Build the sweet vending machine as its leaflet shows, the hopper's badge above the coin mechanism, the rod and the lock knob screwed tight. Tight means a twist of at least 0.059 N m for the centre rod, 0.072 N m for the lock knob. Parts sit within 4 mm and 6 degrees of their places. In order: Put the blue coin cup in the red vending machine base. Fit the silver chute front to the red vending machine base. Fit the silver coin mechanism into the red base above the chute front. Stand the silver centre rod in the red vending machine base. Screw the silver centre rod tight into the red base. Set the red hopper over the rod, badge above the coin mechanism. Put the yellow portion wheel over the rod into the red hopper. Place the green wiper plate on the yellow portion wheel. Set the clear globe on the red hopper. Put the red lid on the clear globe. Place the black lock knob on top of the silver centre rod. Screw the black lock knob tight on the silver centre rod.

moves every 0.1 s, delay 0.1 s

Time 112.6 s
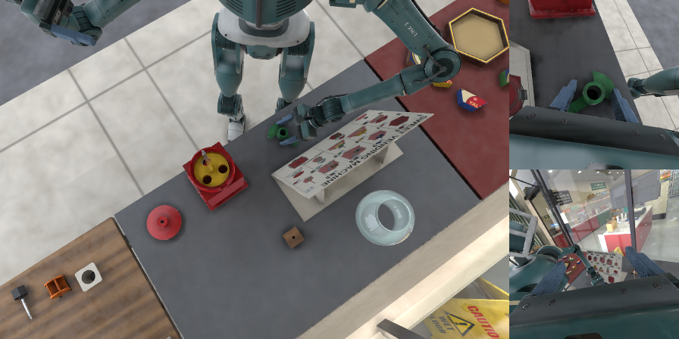C576 R430635358595507469469509405110e381702401 L518780350430571489485500599062e618699371

L500500500500500500460
L500500500500500500460
L500500500500500500460
L500500500500500500465
L500499500
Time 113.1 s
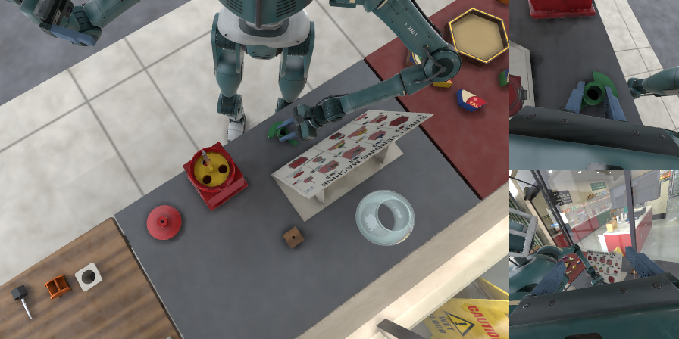C576 R430635358595507469469509405110e381702401 L518780350430571489485500599034e618699371

L500492500
L500483499
L500479499e506487500
L500480500e505488500
L500488500e503493500
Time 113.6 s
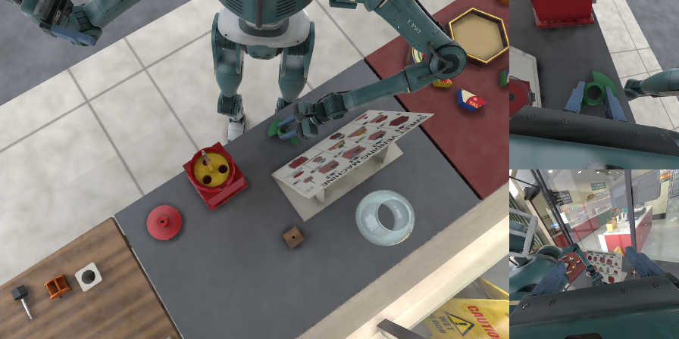C576 R430635358595507469469509405110e381702401 L519772350430571489485500599034e620695371

Le501498500
hold
hold
L490485496500501500500
L479469493500503500500
L470456489500505499500e486483476
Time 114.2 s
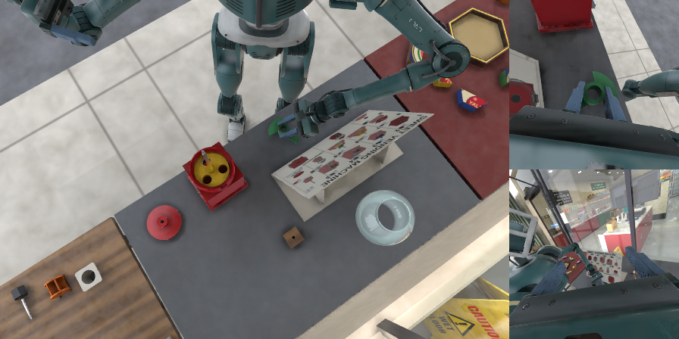C576 R430635358595507469469509405110e381702401 L516767349430570490486500599034e619693369

L467451488500506499500e482479472
L465447488500506500500e480476471
L466448488500506500500e478477473
L465446487499506500500e475476474
L465448487499506500500e474475476
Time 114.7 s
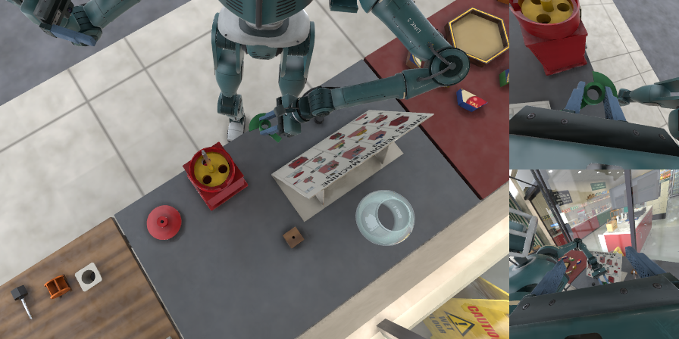C576 R430635358595507469469509405110e381702401 L497737343430571499498500600034e608681354

L465447487500506500500
L466448487500506500500
L465446487500506500500
L465448488500505500500
L465447488500505500500
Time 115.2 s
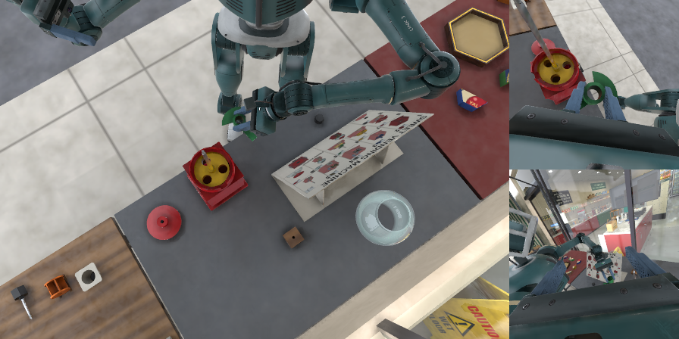C576 R430635358595507469469509405110e381702401 L479709337431572507509500600034e591669344

L466449488499505500500
L472458490499505501500
L480470493500503501500
L490484496
L497494498500500500500
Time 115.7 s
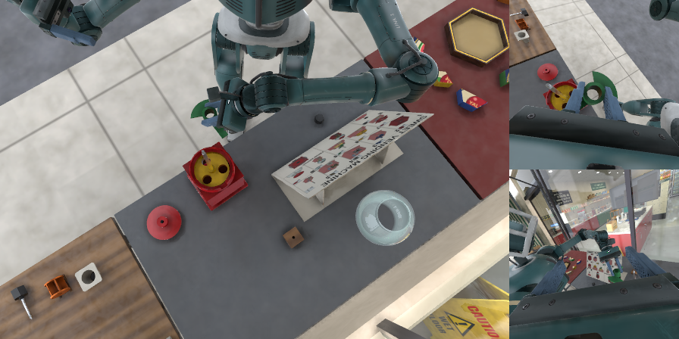C576 R430635358595507469469509405110e381702401 L466690333431571511516500599034e578662340

hold
hold
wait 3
L501501500
hold
hold
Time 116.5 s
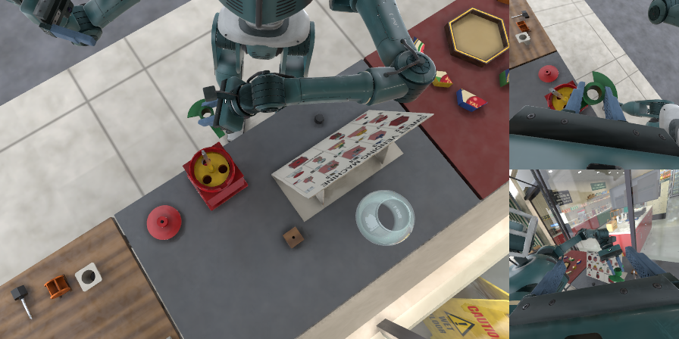C576 R430635358595507469469509405110e381702401 L466690333431571511516500599034e578662340

hold
L497500485
L495500470e487502497
L494501463
L495501464
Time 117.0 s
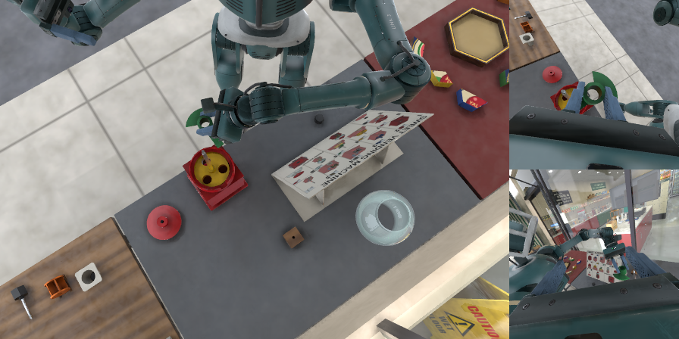C576 R430635358595507469469509405110e381702401 L465690323431571512517500599034e574663339

L496504470
L497507477
L497511487
L499516495499500499500
L500526500
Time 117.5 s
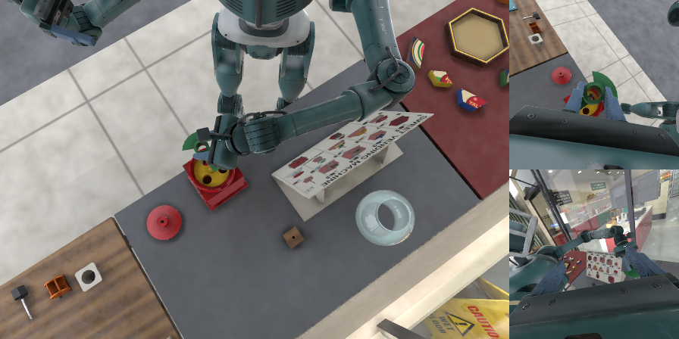C576 R430635358595507469469509405110e381702401 L463695313431572511516500599034e568667338

L500535501
L501543501
L500546501
L500546501
L500546501
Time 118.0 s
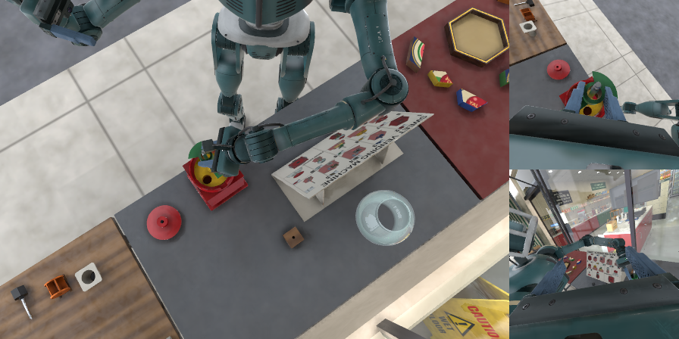C576 R430635358595507469469509405110e381702401 L463717313431572511516500599034e569678338

L500545501
L500544501
L500527500
L500510500
hold
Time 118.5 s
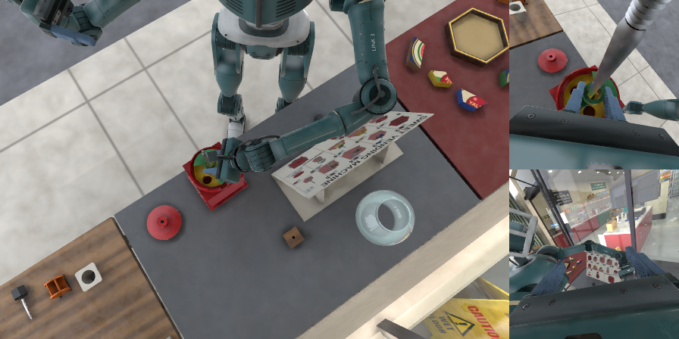C576 R430635358595507469469509405110e381702401 L463733313431572511516500599034e568687339

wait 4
L500499500
hold
hold
hold
L500511499500502500500
L500522498
L500522498
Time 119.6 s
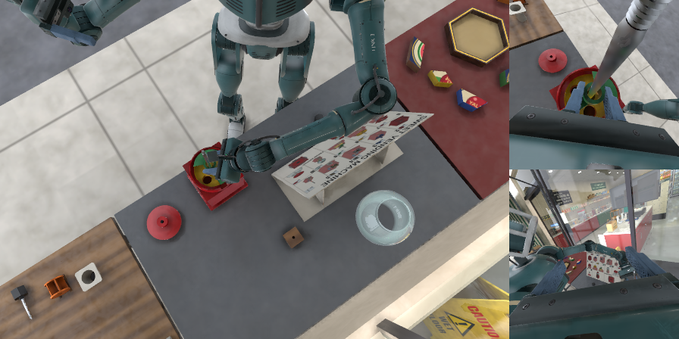C576 R430635359595507469469509405110e381702401 L463736313431572512518500598034e567689340

L500517499
hold
hold
L501503501
hold
hold
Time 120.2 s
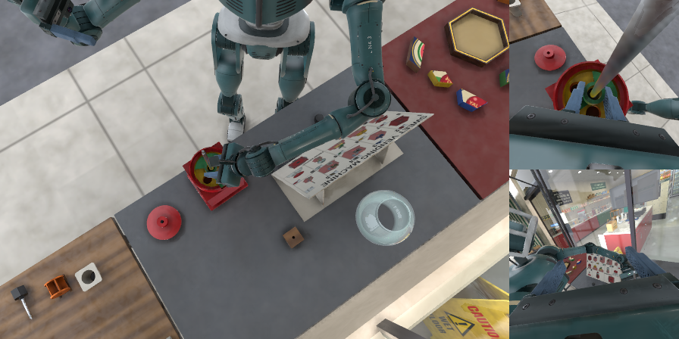C576 R430635358595507469469509405110e381702401 L462741312431571512517500599034e567692340

L501502500500501499500
L500501500500501499518
hold
L500500500
hold
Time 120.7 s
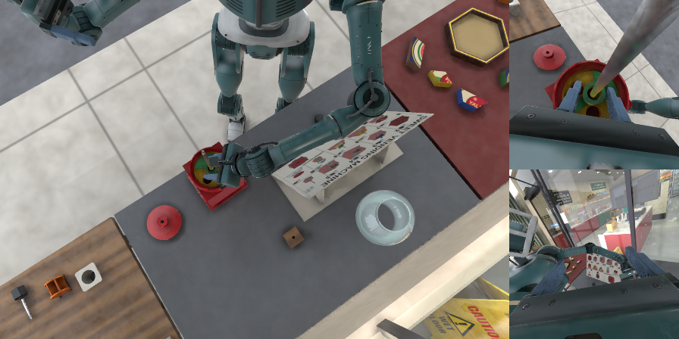C576 R430635358595507469469509405110e381702401 L462741312431571513518500598052e566692340

L502498500e502495499
L512490498
L523481496
L529476494
L530476494500499500540
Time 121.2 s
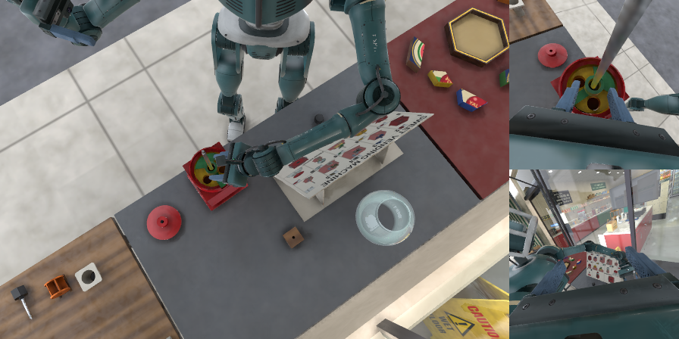C576 R430635358595507469469509405110e381702401 L470734311431572512518501598052e574687340

L532478494500495499540
L537478493500490498540
L544474492500486497540
L550470492500484496535
L553468492501483496500
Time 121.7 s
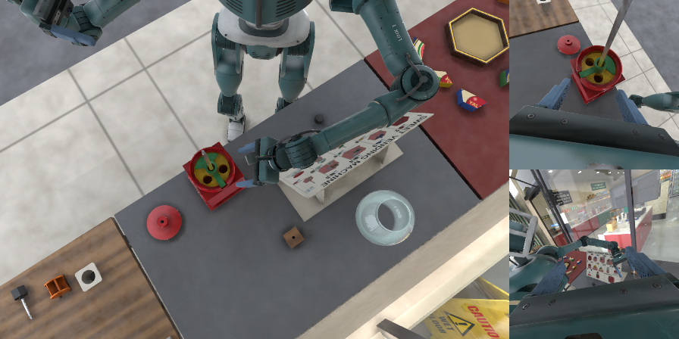C576 R430635358595507469469509405110e381702401 L492721307433574499499501600093e594677345

L554468492501482496500e541474521
L554469492501482496500e538475525
L554471493501483496500
L556473492502483496500
L557473491502483496500
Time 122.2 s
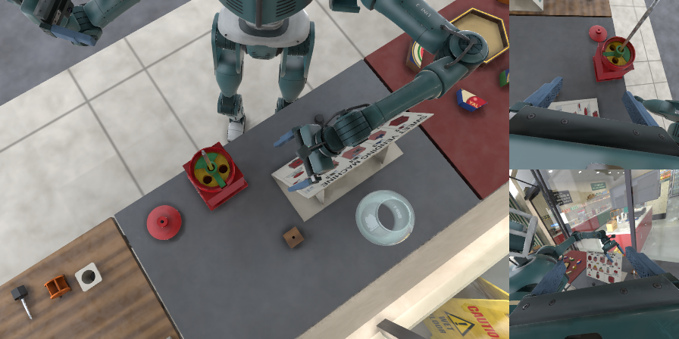C576 R430635358595507469469509405110e381702401 L524704303443579478464500593110e613666358

L558475491502483496500
L558477491502483496500
L560480490502483496500
L561485489503483496500e515494522
L562491488503482496500e514496522
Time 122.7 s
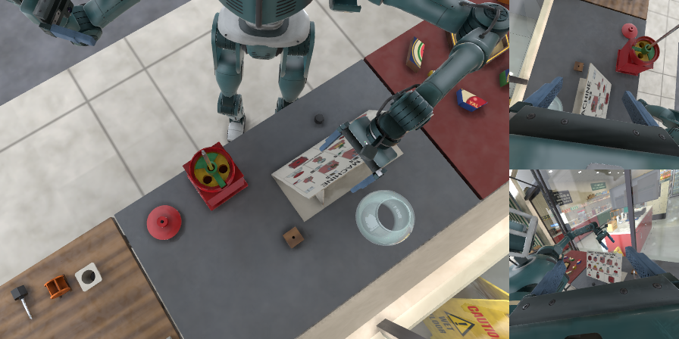C576 R430635358595507469469509405110e381702401 L552694298456583467440500580110e625663372

L563497487503482496500
L562507486503482496500
L558517484503483497500
L552530484503483497500
L545540484503483497500
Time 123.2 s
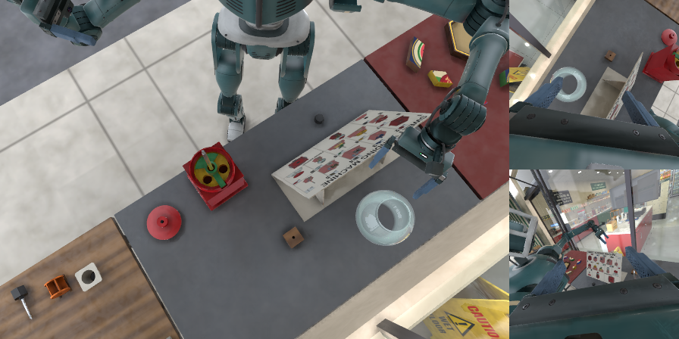C576 R430635358595507469469509405110e380702401 L585702290474588460416500554110e629665379

L536548484503482497500
L527554484503483497500
L518557485503483498500e493507487
L512558487503483498500
L507548490503486499500
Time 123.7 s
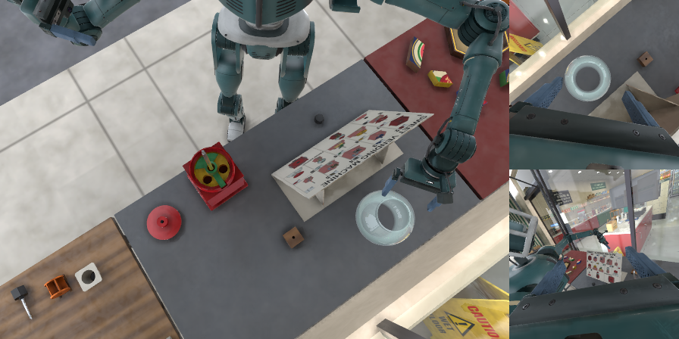C576 R430635358595507469469509405110e381702401 L596728282488591460404500528110e627670375

L503535493502490499500
L501518496
L499506499500498500500
hold
hold
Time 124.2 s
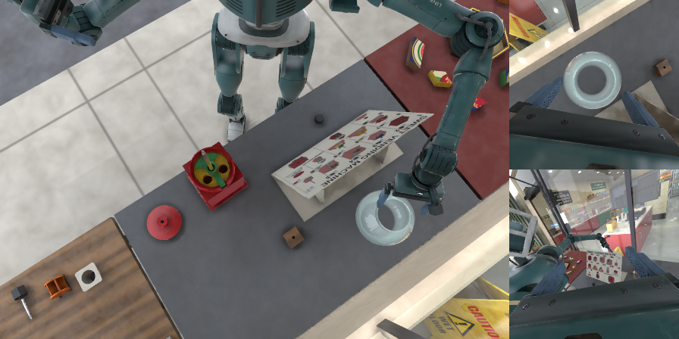C576 R430635358595507469469509405110e381702401 L597737280493592461402500518110e625672371

L497508493
L495517487
L494521488
L497520493
L499518497
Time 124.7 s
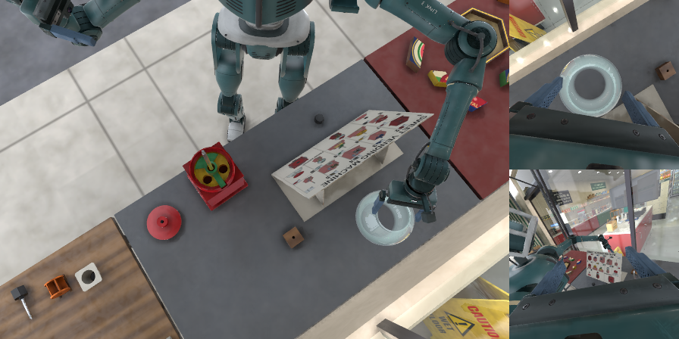C576 R430635358595507469469509405110e381702401 L595745276493592461402500518110e621675366

L500516499
L500510500
hold
hold
hold
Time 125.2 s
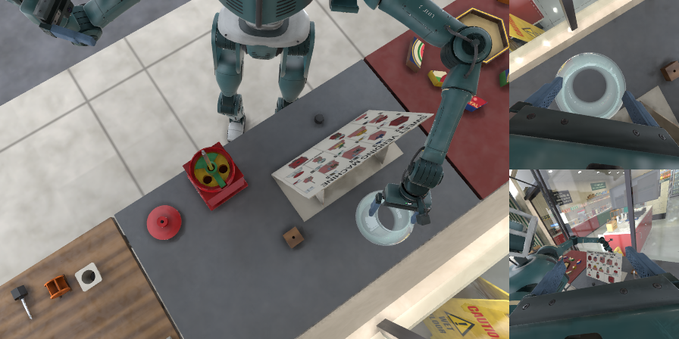C576 R430635358595507469469509405110e381702401 L595749275493592461402500518110e620677366

L500500500500500499460
L500500500500500499460
L500500500500500500460
L501502500500500500490
L501497500500500500490
L500489500500500499490
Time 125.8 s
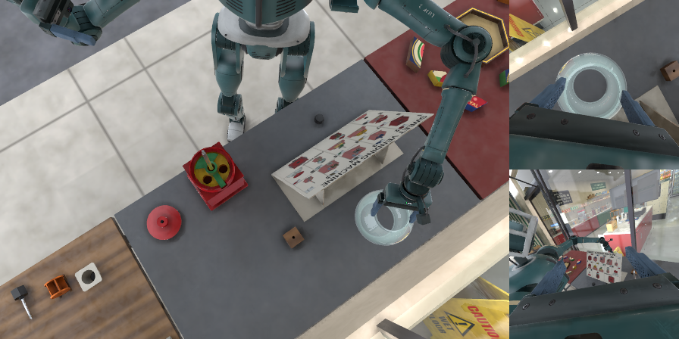C576 R430635358595507469469509405110e381702401 L595749276492592462402499518099e620677366

L500481499
L499477499499500500500
L500481500
hold
L500498500
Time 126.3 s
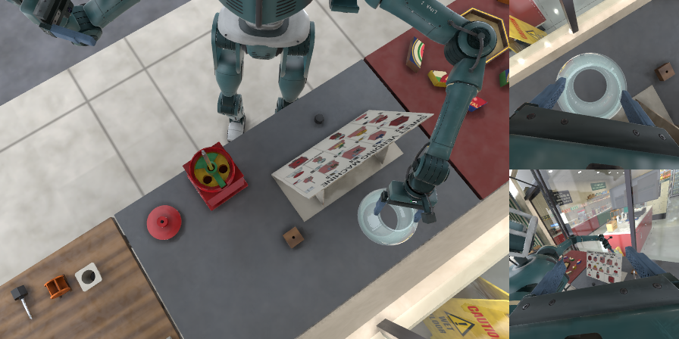C576 R430635358595507469469509405110e381702401 L595741276493592461402500518100e622674367

hold
hold
Re500501500 L497483496500502500500e498492497
L494466491500504500500e496487494
L489451486500505500500e493485492
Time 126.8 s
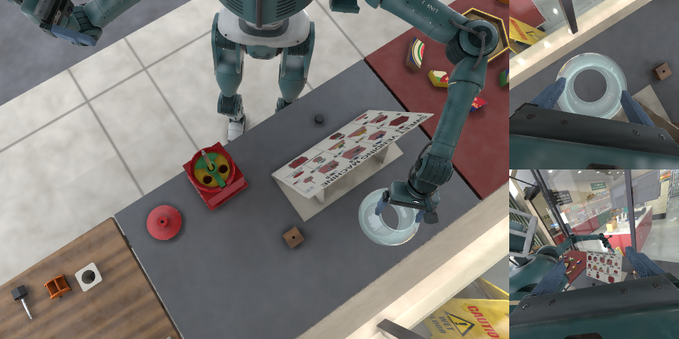C576 R430635358595507469469509405110e381702401 L594734274492592461402500521100e621671366

L486449487500506500500e491484490
L483446487500506500500
L480445488500506500500
L476447489500506500500
L473449491499506500500
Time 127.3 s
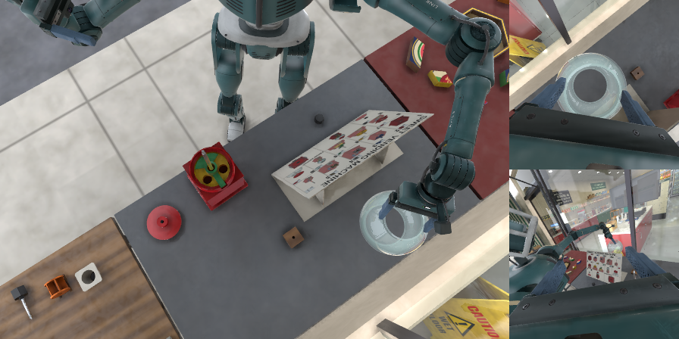C576 R430635358595507469469509405110e381702401 L585707268488592463405500532100e614663360

L469449492499507500500
L468452494500507500500
L464453495500506500500
L461455497499506500500
L458458499499506500500
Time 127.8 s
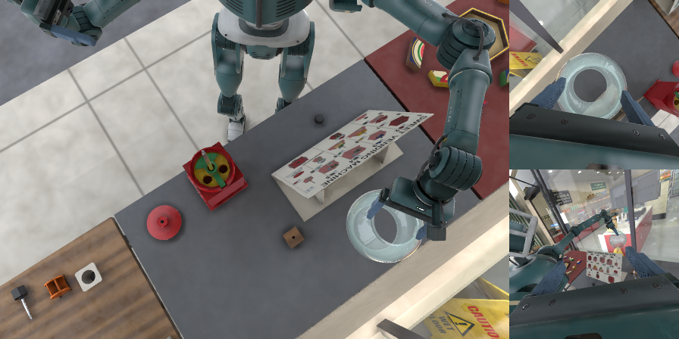C576 R430635358595507469469509405110e381702401 L567682265483592465410500543100e602652352

L457461501500506500500
L454463503500507500500
L451466505500507500500e467479493
L450469506499506500500e467480495
L449471508499506500500
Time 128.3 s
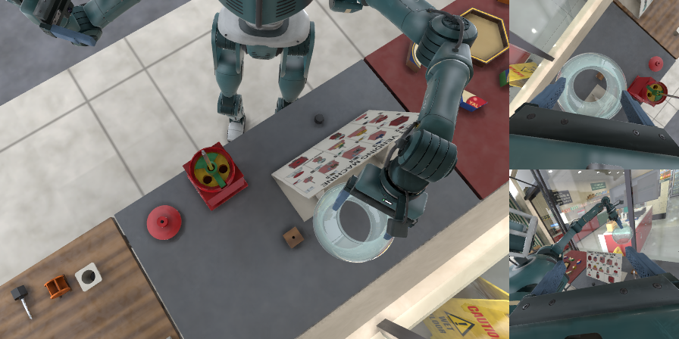C576 R430635358595507469469509405110e381702401 L542664267479592467416500554100e585642347

L448474510500507500500
L447476512500507500500
L446479514499506500500
L446482515499506500500
L447486517500507500500
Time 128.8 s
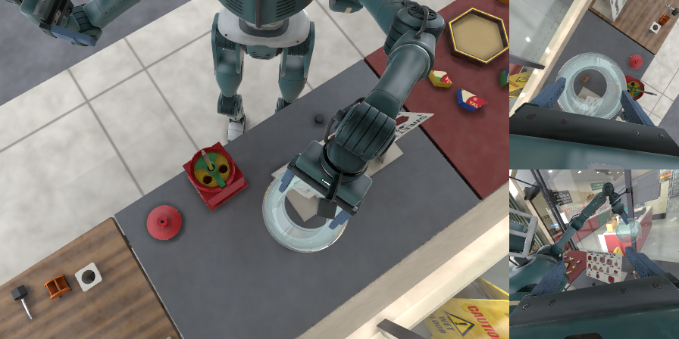C576 R430635358595507469469509405110e380702401 L511651275475592470424501565100e566635346

L446488519500507501500
L446491521500507501500
L447494523500506500500
L447498526500506500500
L448501529499507500500
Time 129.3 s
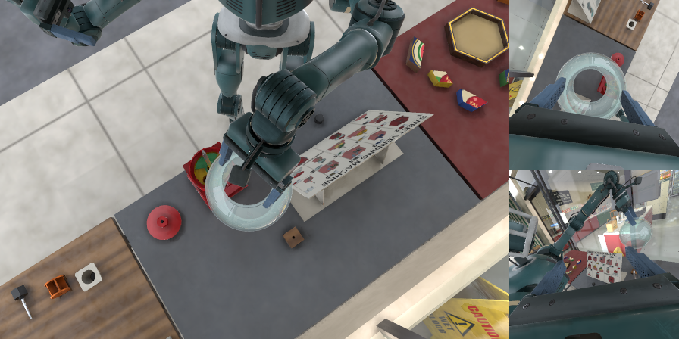C576 R430635358595507469469509405110e380702401 L486649286472592473431500572100e548633349

L452505532499507500500
L456509535500507500500
L463516540501507500500
L470523542500507500500
L484534533500505500500
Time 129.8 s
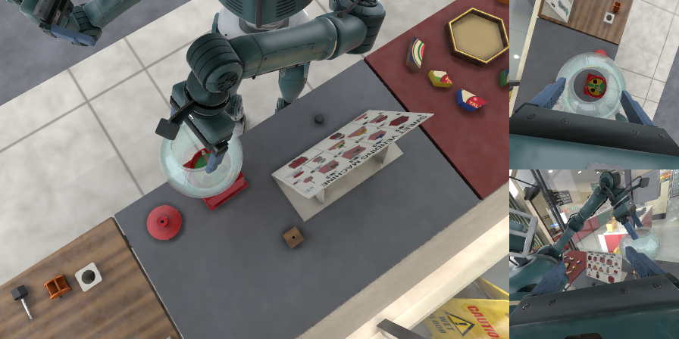C576 R429635358595507469469509405110e380702401 L465656305469592476441501580100e544633349

L495545522501503500500e520512489
L501553510
L501557504501501500500
L501557501
L501556501
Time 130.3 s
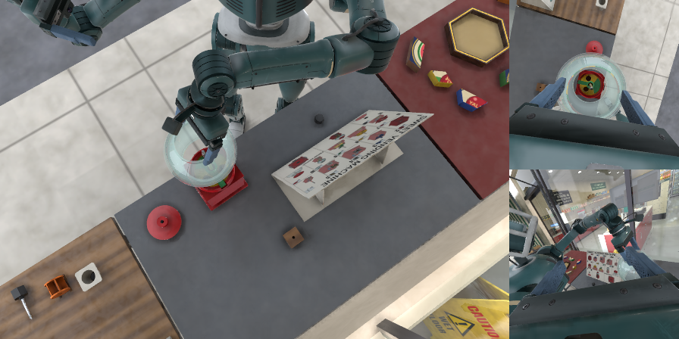C576 R430635358595507469469509405110e381702401 L463686311468592478443500582100e552643343

L501546501
L501533501
L501516500
hold
L500499500
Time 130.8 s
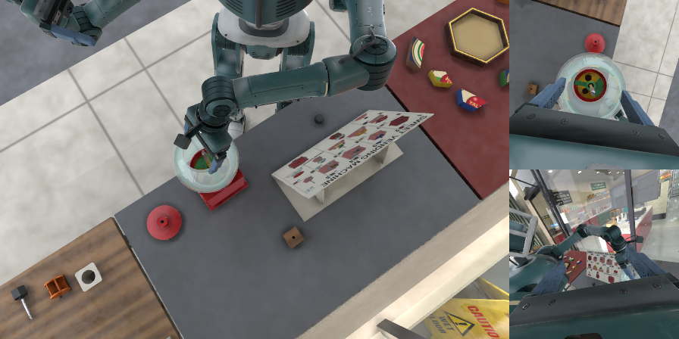C576 R430635358595507469469509405110e381702401 L463698311469592478443500582100e554649341

hold
L500501501
L501512502
L501524503
L501526503
L501519502
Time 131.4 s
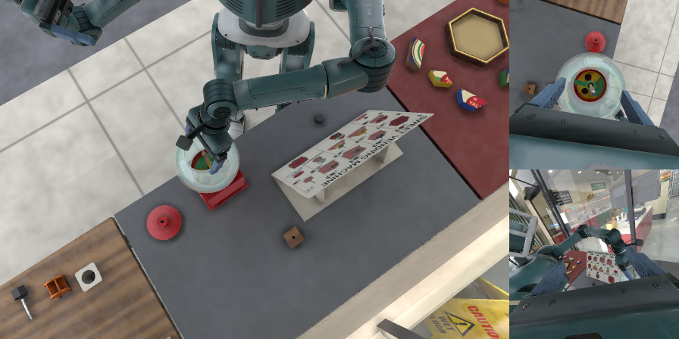C576 R430635358595507469469509405110e381702401 L463704312469592478443500582100e554653340

L500513502
L500509501
L500505501
hold
hold
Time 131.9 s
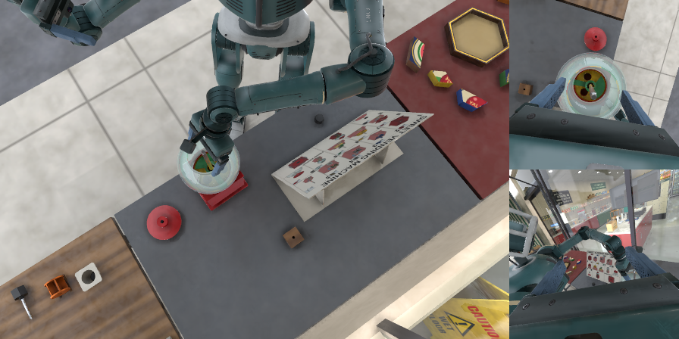C576 R430635358595507469469509405110e381702401 L464709312468592478442500582100e555655339

R500515490500500500460 L500501501
R500530479500500500460 L500501501500501499514
R500543470501501501460
R500548466501504503463 L500499500500500500500
R499552463503511508500 L502491501
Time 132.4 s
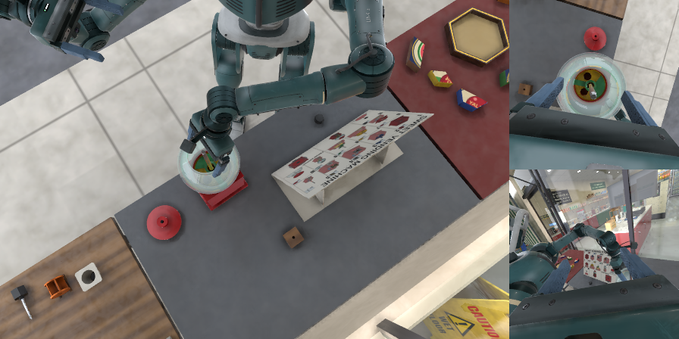C576 R430649349595508468468509406083e386712402 L464710312469592478443500582110e555655339

R497553462504517512500 L503483502
R495554462506520514500 L505479503
R493555462507520514500 L508480504
R492555462508520514500e500505512 L520488505500497500500
R492554462509521513500e501504508 L535497506501495500500
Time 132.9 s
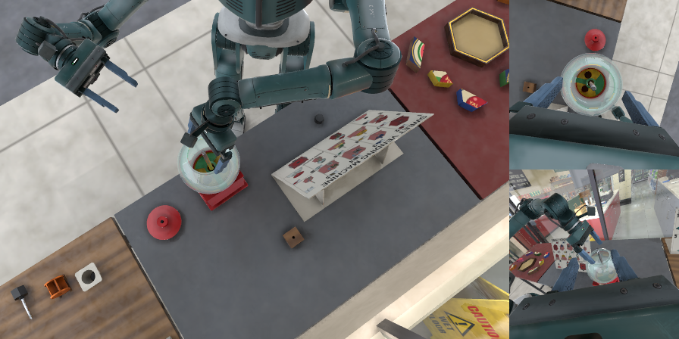C576 R427680327574533442436507423060e386717410 L468701314469592477442500581110e560650340

R493554463510521512500e500502504 L550502507501493499500
R492554464511520511500e501500500 L558502508501492499500e552493510
R491554465512520510500e503501493 L560502510501491499500
R491554465512521509500e507503486 L561503510501491499500
R492554466513521509500e511506480 L561503510501491499500
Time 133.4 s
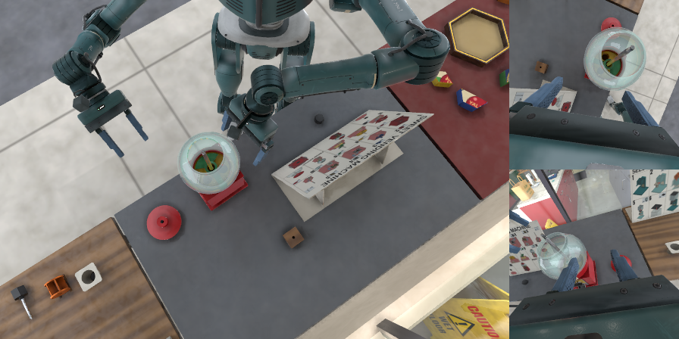C576 R424709308541558430413504452060e388719409 L497702319473593473431500572110e586648346

R492553466513520508500e516507475 L561503509501492499500
R493554467514520506500e520508471 L561502509501492499500
R495554468515521505500e524507468 L561502510502491499500
R497554468515521504500e529506466 L561503510502491499500
R499553470515520503500e532504465 L560503509501491500500
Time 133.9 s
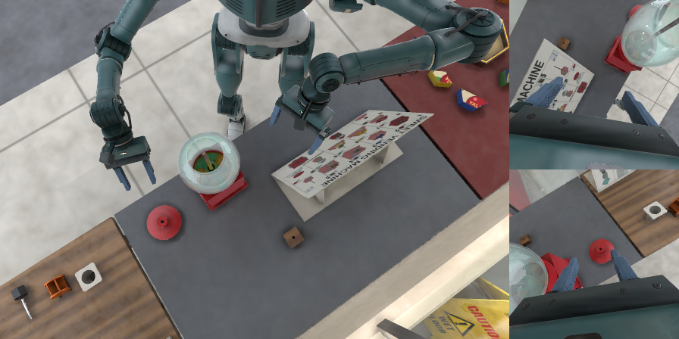C576 R421735293512577437402502483060e400722393 L526703323478593471421500561110e613652361

R503555472515520501500 L561503509501491499500
R506553474515519500500e529491462 L561503510501491499500
R507543479512516500500e519484467 L561502510501492499500
R504530486508512500500e511483475 L561502510501492499500
R502516494504507500500e505490487 L561503510501491499500
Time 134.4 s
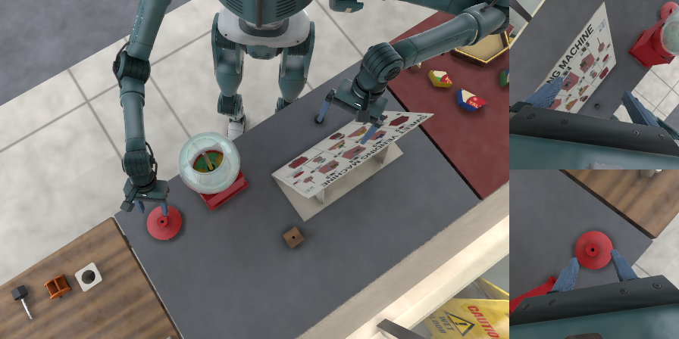C576 R423761280494590457401500514060e412718376 L558704328483593469413500548110e633663387

R500505498 L559503509501491499500
L549502507501493499500
L535501505501495499500
L519501502
hold
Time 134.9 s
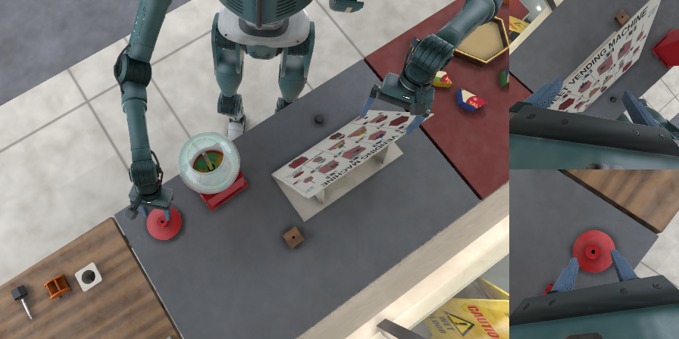C576 R423764279493591460402500518060e413717375 L583705332487594468407500537110e638672405

L501500500
L500500500500499500500
hold
hold
hold
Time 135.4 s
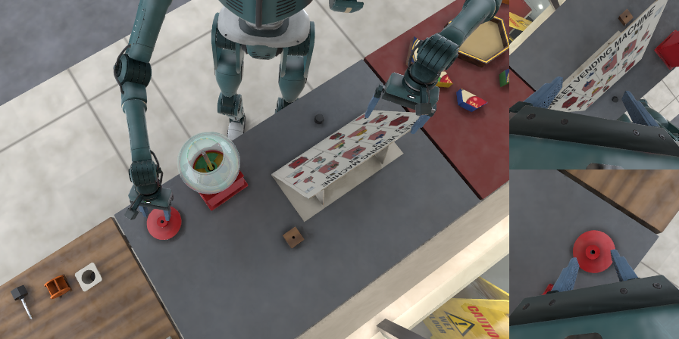C576 R423764279493591460402500518060e413717375 L583705332488594468407500536110e638672405

hold
hold
R499500499
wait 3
R502510494500501500500
R504520489
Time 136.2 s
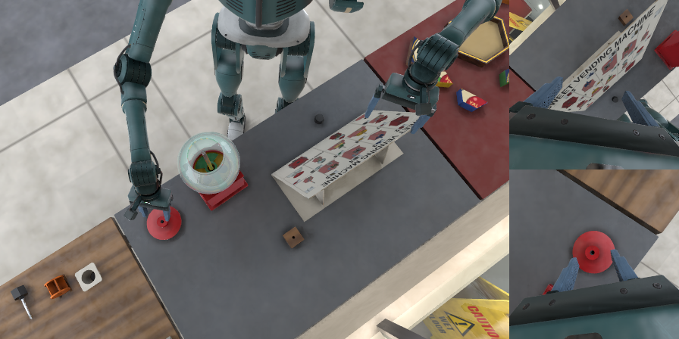C576 R423764279493591460402500518060e414717374 L583705332488594468407500536110e638672405

R504524489501501499500e510493490
R501522493
R499520497
R501519500
R500512501
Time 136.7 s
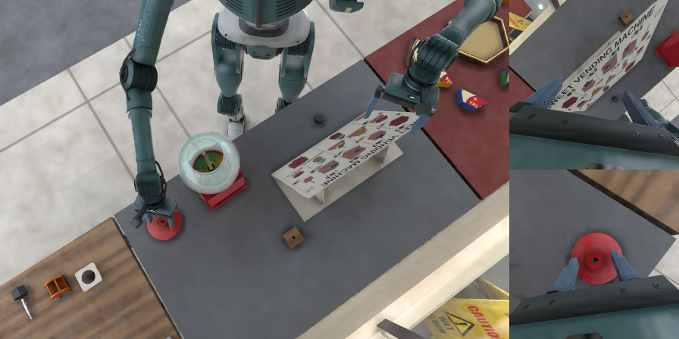C576 R424776275493592461402500519060e419716371 L583705332488594468407500536110e638672405

hold
hold
hold
R500500500500500500460
R500500500500500500460
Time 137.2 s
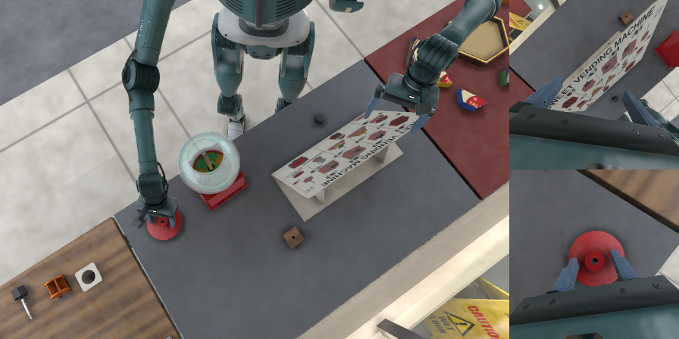C576 R424778275493592460402500519059e419716371 L583705332488594468407500536110e638672405

R500500500500500500460
R500500500500500500460
R500500500500500500460
hold
R500498500
